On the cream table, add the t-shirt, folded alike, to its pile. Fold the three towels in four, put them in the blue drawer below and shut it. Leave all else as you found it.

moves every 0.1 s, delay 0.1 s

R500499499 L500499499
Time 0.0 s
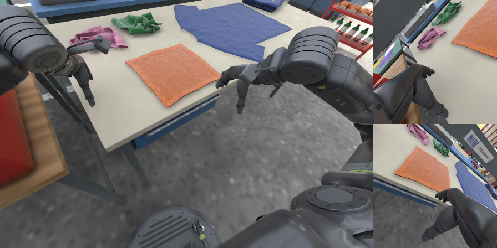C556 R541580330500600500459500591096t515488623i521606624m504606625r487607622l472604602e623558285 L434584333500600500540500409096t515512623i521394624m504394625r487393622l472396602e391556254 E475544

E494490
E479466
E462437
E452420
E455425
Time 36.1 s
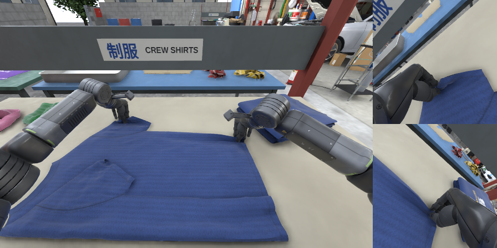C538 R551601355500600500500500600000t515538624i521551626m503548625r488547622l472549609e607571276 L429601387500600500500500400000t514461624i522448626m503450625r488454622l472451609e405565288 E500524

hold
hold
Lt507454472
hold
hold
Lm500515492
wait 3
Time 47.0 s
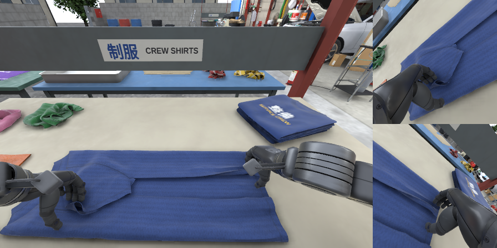C538 R551598312500600505500495600056t515511624i521582625m504582625r487582622l472585609e624569257 L428595286500596472500472404055t515488625i521418626m504418625r488417622l472415609e363558234 E500524

R500500489496500500500 L501497493495500500500
R500499491497500500500 L500497494496500500500
R501497493 L500496495497500500500
R500495493 L499495495
R500493493 L499493496499500500500
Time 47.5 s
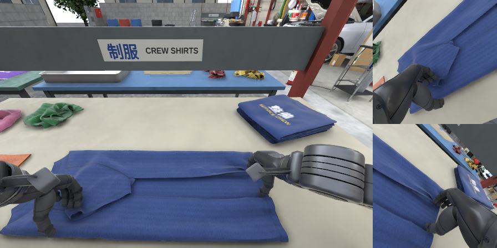C538 R551598307500600500500500600056t515511624i521582625m504582625r487582622l472585609e624568257 L428594283500594466500466406055t515488625i521418626m504418625r488417622l472415609e363558234 E500524

R500491493 L499491496
R500488494 L499490497499500500500
R499487494 L498489497
R499485495 L498488497499500500500
R499484496 L497487497
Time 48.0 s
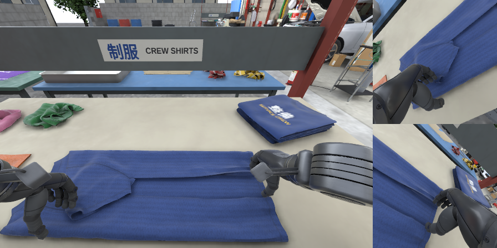C538 R551593304500600500500500600056t515511624i521582625m504582625r487582622l472585609e624566258 L427590282500593464500464407055t515488625i521418626m504418625r488417622l472415609e363557235 E500524

R500483496 L498487497499500500500e500495501
R500483497 L498487498
R500485498 L498488499
R499488499 L498491499
L499495499
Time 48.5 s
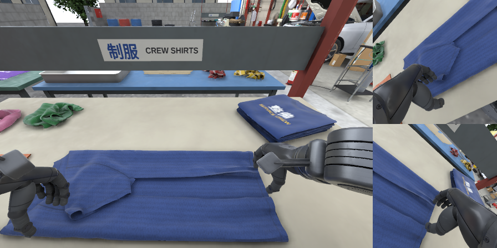C538 R550584303500600500500500600056t515511624i521582625m504582625r487582622l472585609e623562260 L426583281500593463500463407055t515488625i521418626m504418625r488417622l472415609e363555235 E500524

R500497499
hold
hold
E502509
E508531
E514559
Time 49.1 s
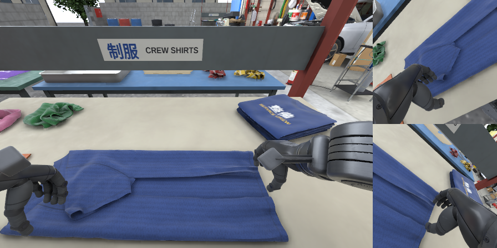C539 R550583303500600500500500600056t515511624i521582625m504582625r487582622l472585609e623562260 L426582281500593463500463407055t515488625i521418626m504418625r488417622l472415609e363555236 E500525

E519575
E517570
hold
hold
hold
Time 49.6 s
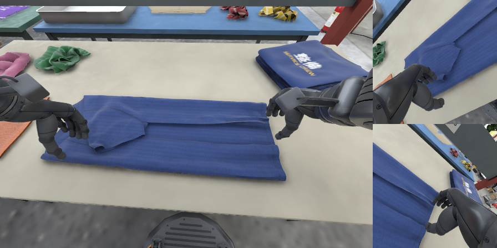C557 R556577303500600500507500600056t515511624i521582625m504582625r487582622l472585609e625555255 L430576290497593463493463407055t515488625i521418626m504418625r488417622l472415609e364548249 E505542

hold
hold
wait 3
R499500499499500501500
R497502499497499502500
R493504498496498503500
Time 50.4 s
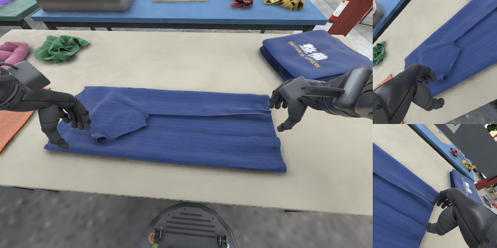C558 R556576303499600499508501600056t515511624i521582625m504582625r487582622l472585609e625555255 L430575291497593463492463407055t515488625i521418626m504418625r488417622l472415609e365548250 E505544

R490506497494496505500
R486507497492495507500e498500503
R483508496490495509500e498499503
R479509495489495511500e498500504
R475508494487494514500e497502505
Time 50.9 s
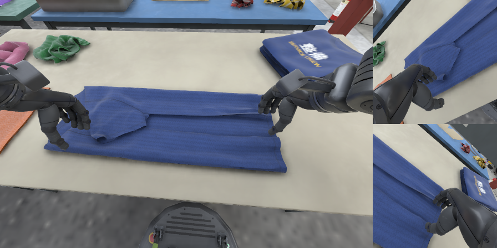C558 R549580301488598485500515599056t515511624i521582625m504582625r487582622l472585609e624556257 L430575291497593463492463407055t515488625i521418626m504418625r488417622l472415609e365548250 E505544

R471506493486495516500e496502506
R467502492484496519500e495502507
R462497492483498523500e495503507
R459490492481500526500e494504508 L500499499
R456481493480503528500e493503510
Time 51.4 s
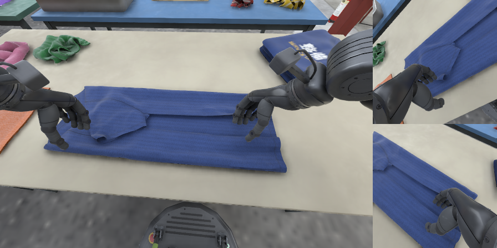C558 R530581297459581458483539591056t515511624i521582625m504582625r487582622l472585609e622557261 L430575291497593463492463407055t515488625i521418626m504418625r488417622l472415609e365548250 E505544

R454471495477506531500e492503511
R454462499475509532500e491504512
R456453504471511533500e489503513
R460447511468513534500e488504513
R466444521465514534500e488504513
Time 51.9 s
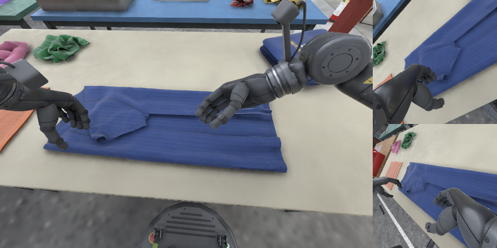C558 R505561296422522442465562571056t515511624i521582625m504582625r487582622l472585609e616558267 L430575291497593463492463407055t515488625i521418626m504418625r488417622l472415609e365548250 E505544

R473443531461516534500e487504514
R480445542457517533500e486505514
R489451553455518532500e485505514
R496460563452519531500e485504514
R503474571450520530500e484505514
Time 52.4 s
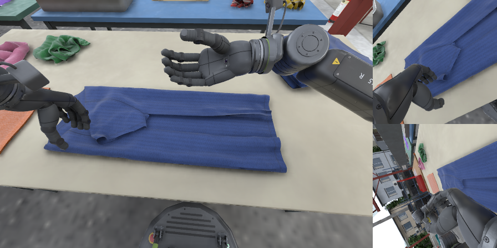C558 R494531319420442482440573534056t515511624i521582625m504582625r487582622l472585609e609560275 L430575291497593463492463407055t515488625i521418626m504418625r488417622l472415609e365548250 E505544

R508488575448520528500e483504514
R511502575446519527500e481504514
R511513569444518528500e480503514
R508521558442516530500e478501515
R501527545438513532500e476500516
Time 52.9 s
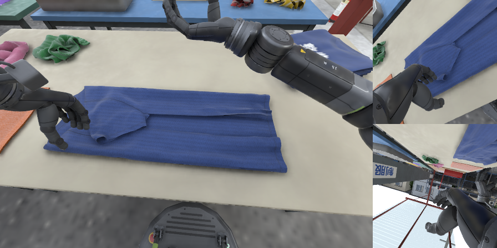C558 R500530360464437569412547497056t515511624i521582625m504582625r487582622l472585609e599561282 L430575291497593463492463407055t515488625i521418626m504418625r488417622l472415609e365548250 E505544

R493528529438510533500
R484530513437509533500
R477532499439508531500
R473534490442508525500
R475536488448508516500e470490513
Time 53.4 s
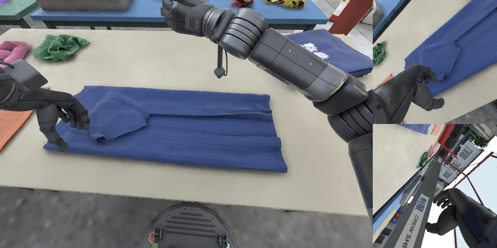C558 R494549371493528596401483497056t515511624i521582625m504582625r487582622l472585609e585560290 L430575290497593463492463407055t515488625i521418626m504418625r488417622l472415609e365548250 E505544

R478535490455507507500
R485533495464504498500
R489530498470501494500e470483509
R492523497475499493500e472482507
R492517494478498494500e473482506
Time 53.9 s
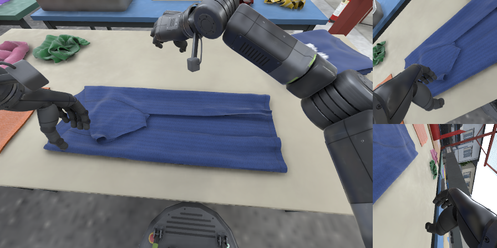C558 R485570367499583556403485520056t515511624i521582625m504582625r487582622l472585609e570552295 L431575291497593463492463407055t515488625i521418626m504418625r488417622l472415609e365548250 E505544

R492512492480498495500e474484505
R493508491482497496500e475485503
R493503489483496497500e476486501
R493500488485496499500e478487501
R493498488487497500500e480489501
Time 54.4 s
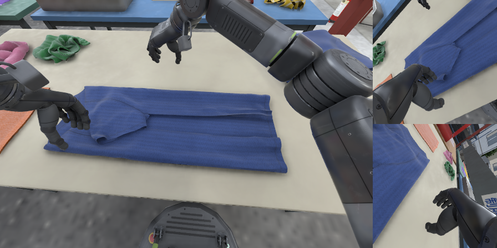C558 R481576361503597524401499516056t515511624i521582625m504582625r487582622l472585609e558545297 L431575291497593463492463407055t515488625i521418626m504418625r488417622l472415609e365548250 E505544

R494496489489497500500e482490500
R494494490490497500500e483490498
R495493491491497501500e484492499
R495493492493497501500e486494498
R497494493495498501500e489495499
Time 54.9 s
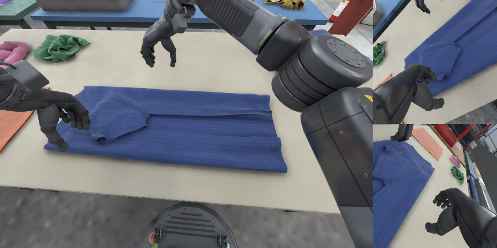C558 R477573356502600506401501511056t515511624i521582625m504582625r487582622l472585609e551540297 L431575290497593463492463407055t515488625i521418626m504418625r488417622l472415609e365548250 E505544

R498494494496498501500e491496498
R499495495497499501500e493497499
R499497496498499501500
hold
hold
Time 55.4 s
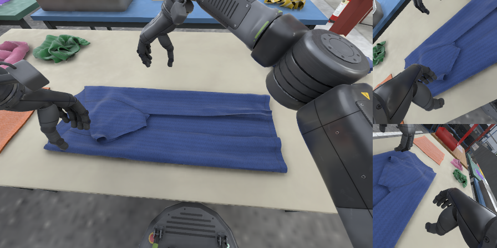C558 R476572354500600500400500508056t515511624i521582625m504582625r487582622l472585609e548539296 L431575291497593463492463407055t515488625i521418626m504418625r488417622l472415609e365548250 E505544

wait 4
R502498498
hold
hold
hold
L504499500500504500500
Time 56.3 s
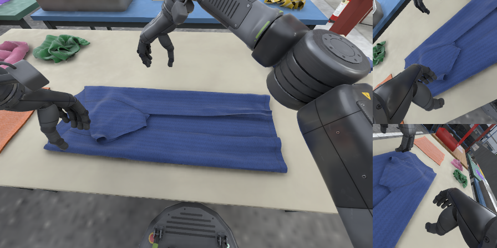C558 R476572353500600500400500508056t515511624i521582625m504582625r487582622l472585609e549539296 L431575291497593463492463407055t515488625i521418626m504418625r488417622l472415609e365548250 E505544

L507499501501508499500
R501499499 L512499503502512497500
L514499504503516496500
L516499504503518496500
L516499504503518497500
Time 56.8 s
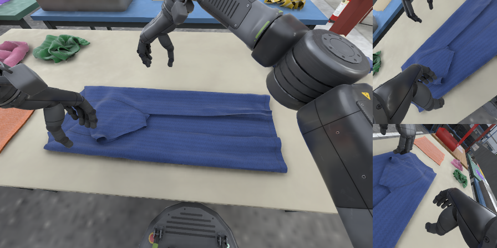C558 R476572353500600500400500508056t515511624i521582625m504582625r487582622l472585609e549539296 L435575292494594467473466410055t515488625i521418626m504418625r488417622l472415609e366548253 E505544

L516499504504517496500
L516499504504518496500
L515499504504518496500
L515499504503518496500
L515499504503517496500e503502507
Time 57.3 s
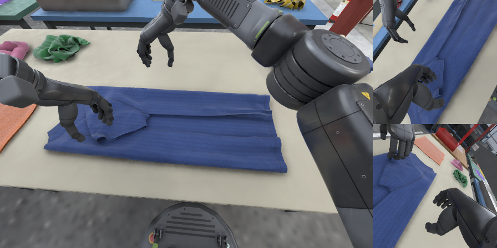C558 R476572353500600500400500508056t515511624i521582625m504582625r487582622l472585609e549539296 L443575295491596475443474422055t515488625i521418626m504418625r488417622l472415609e368550257 E505544

L516499504503517496500e503502508
L515499504504517496500e504503508
L515499504503518496500e505504510
L515499504503518497500
L516499504503518496500
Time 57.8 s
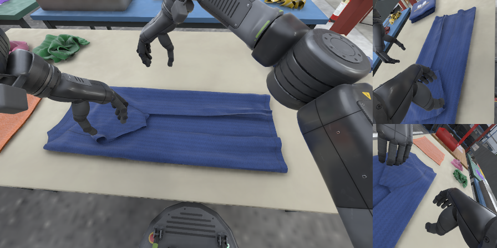C558 R476572353500600500400500508056t515511624i521582625m504582625r487582622l472585609e549539296 L450575298491598483420483443055t515488625i521418626m504418625r488417622l472415609e370552262 E505544

L515500504504518496500
L514499504504517496500
L515499504503517496500
L515499504503518496500
L515500504503518497500
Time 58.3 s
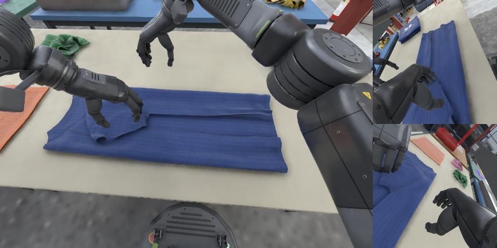C558 R476572353500600500400500508056t515511624i521582625m504582625r487582622l472585609e549539296 L457575301493599491406491467055t515488625i521418626m504418625r488417622l472415609e373554267 E505544

L515500504503518497500
L515499504503518496500
L514499504504517496500
L511499503503514497500
L509499502502510498500
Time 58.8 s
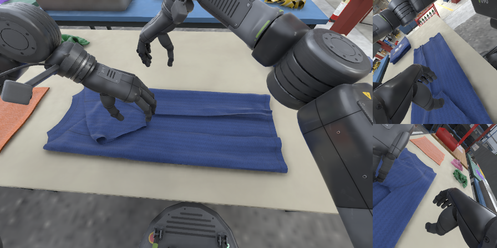C558 R476572353500600500400500508056t515511624i521582625m504582625r487582622l472585609e549539296 L465576303498600498400498499055t515488625i521418626m504418625r488417622l472415609e379558275 E505544

L505499500501505499500
hold
L501499499
hold
L501499499500500500500
B499502500
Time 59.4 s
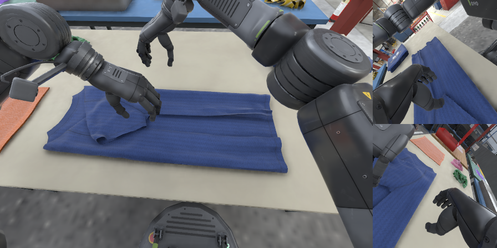C558 R476572353500600500400500508056t515511624i521582625m504582625r487582622l472585609e549539296 L467576304500600500400500508055t515488625i521418626m504418625r488417622l472415609e381559277 E505544

B498510500
B496521501
B494532501
B491541501
B489549501
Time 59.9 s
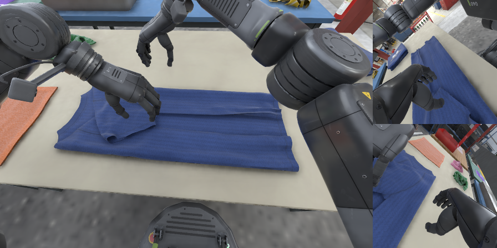C558 R476572353500600500400500508056t515511624i521582625m504582625r487582622l472585609e548538296 L467576304500600500400500508055t515488625i521418626m504418625r488417622l472415609e380559277 E505544

B488555502
B488559502
B488560502
B488560501
B488558501
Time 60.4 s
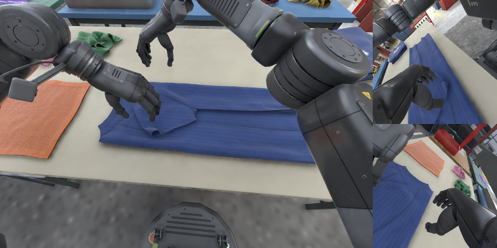C558 R476572353500600500400500508056t515511624i521582625m504582625r487582622l472585609e549539296 L467576304500600500400500508055t515488625i521418626m504418625r488417622l472415609e381559277 E505544

B489553501
B490546502
B492538502
B494529501
B496518500
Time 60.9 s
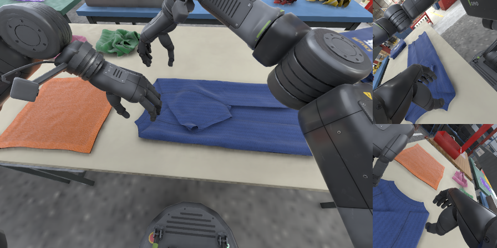C558 R477572353500600500400500508056t515511624i521582625m504582625r487582622l472585609e550539296 L468576304500600500400500508055t515488625i521418626m504418625r488417622l472415609e383559278 E505544

B498507500
hold
hold
hold
hold
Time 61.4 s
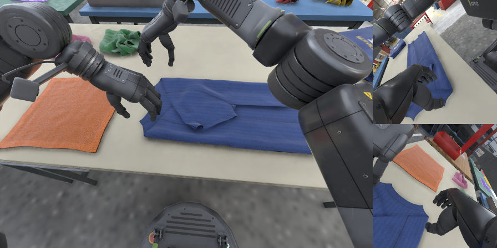C558 R476572353500600500400500508056t515511624i521582625m504582625r487582622l472585609e548539296 L467576304500600500400500508055t515488625i521418626m504418625r488417622l472415609e381559277 E505544

hold
hold
hold
R501503499 L502502500
R501508499 L503506500
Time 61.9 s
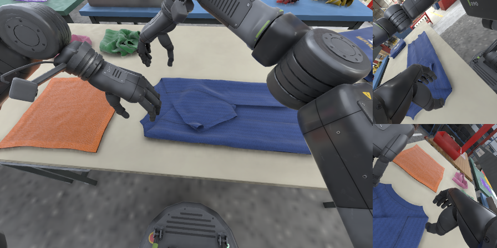C558 R476572353500600500400500508056t515511624i521582625m504582625r487582622l472585609e549539296 L467576304500600500400500508055t515488625i521418626m504418625r488417622l472415609e381559277 E505544

R500515500e500503500 L504512500
R501518501500501500500 L505515501500501500500
R501520502 L505516501
R501520501 L505516501
R501521500 L504516500
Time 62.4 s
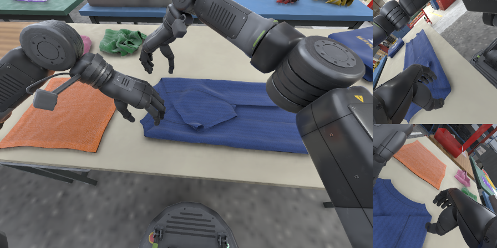C558 R476582354500600500400500509056t515511624i521582625m504582625r487582622l472585609e549543296 L469584305500600500400500509055t515488625i521418626m504418625r488417622l472415609e382563277 E505544

R501520499501501501500 L504517499
R501521499 L503517499
R502520499 L502516499
R501516498 L502513499
R501510498 L501509498
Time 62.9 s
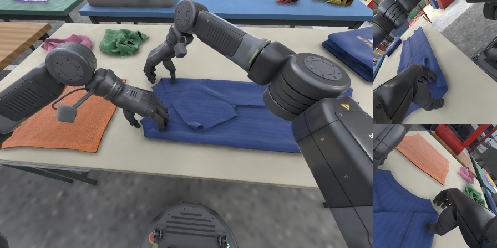C558 R476592354499600500400499510056t515511624i521582625m504582625r487582622l472585609e551549297 L470593305500600500400500509055t515488625i521418626m504418625r488417622l472415609e382567276 E505544

R500505498 L501505498
L500504499500501501500
Rt501501500
R501503500 Li501499500
hold
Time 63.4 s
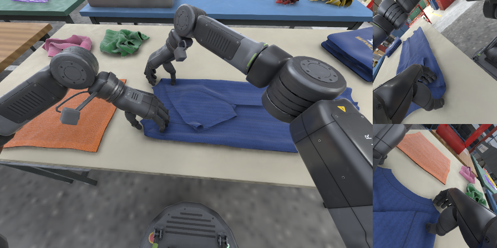C558 R476593355500600501400500510056t514511624i521582625m504582625r487582622l472585609e551550297 L470593306501600500400501510054t515488625i521419625m504419625r488417622l472415609e381567276 E505544

Rt502502501 Lm500498501
R502503499t501506501i500495501m500495500r500495500l500494500 L501503499t500495500i500505500m500504501r500505500l500506500
R503503499i500495500 L502503499
R504503499t501505500i500495500m500495500r500495500l500494500 L503503499i500505500m500505500r500505500l500506500
R504503499t501504500i500494500m500495500r500495500l500494500 L503503499t500496500i500505500m500505500r500505500l500506500
R504503499t501504500m500495500r500495500l500494500 L502503499t500496500i500505500m500505500r500505500l500506500
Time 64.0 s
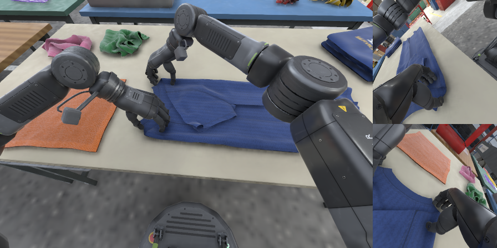C558 R476593355500600501400500510047t514515625i521577625m504577625r487577622l472578609e551550297 L471593306501600500400501510045t515483625i521423625m504423625r488422622l472422609e382568277 E505544

R504503499t501504500i500495500m500495500r500495500l500494500 L502503499t500496500r500506500l500506500
R504503499t501504500i500494500m500495500r500495500l500495500 L502503499t500495500i500504501m500504501r500506500l500505500
R504503499t501504500i500494500m500495500r500495500l500495500 L503503499t500495500i500504501m500504501r500506500l500505500
R504503499t501504500i500495500m500495500r500494500l500495500 L503503499t500495499i500504500m500504500r500506500l500505500
R504503499t501504500i500494500m500495500r500494500l500495500e503499501 L502504499t500495500i500506500m500505500r500506500l500505500
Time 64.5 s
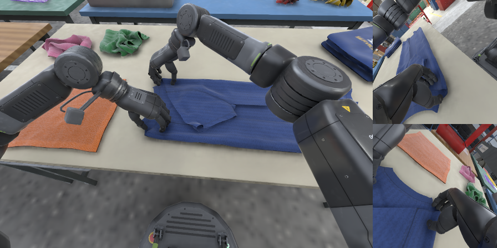C558 R478593355500600501400500510034t514520624i521568626m504569625r487569622l472569609e553550297 L473593306501600500400501510033t515477625i521429626m504430625r488432622l472431609e383568278 E505544

R504503499t501504500i500494500m500495500r500494500l500495500 L502504499t500495500i500506500m500505500r500506500l500505500
R504503499t501504501i500494500m500495500r500494500l500495500 L502504499r500506500l500505500
R504503498t500504501i500494500m500495500r500494500l500495500 L502504499t500495500i500506500m500504500r500506500l500505500
R504503498t500504501i500494500m500494500r500494500l500495500 L502504499t500495500i500506500m500505500r500506500l500505500
R504504499t500506500i500493500m500494500r500494500l500495500 L503504498t500495500i500506500r500506500l500505500
